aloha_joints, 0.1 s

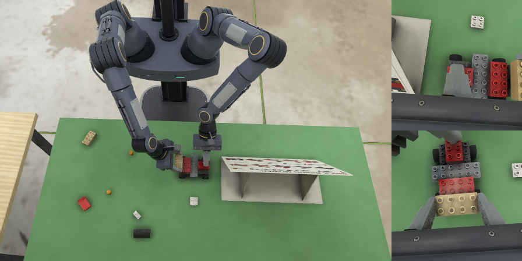R joints -19 70 -9 75 33 37 78, 544 68 80, -1 51 -86, 100 1 -1, 63. L joints 16 55 17 112 43 -36 117, 544 179 83, 59 0 -81, 1 -100 0, 0. Torso joints 573. Base. Camera 949 111 1214, -44 2 -90, -2 100 3
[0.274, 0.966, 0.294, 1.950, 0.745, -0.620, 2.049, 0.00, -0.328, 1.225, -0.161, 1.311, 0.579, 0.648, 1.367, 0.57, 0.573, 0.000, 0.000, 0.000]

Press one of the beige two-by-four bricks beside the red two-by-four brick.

[0.274, 0.966, 0.294, 1.950, 0.745, -0.620, 2.049, 0.00, -0.318, 1.244, -0.157, 1.300, 0.580, 0.641, 1.358, 0.48, 0.573, 0.000, 0.000, 0.000]
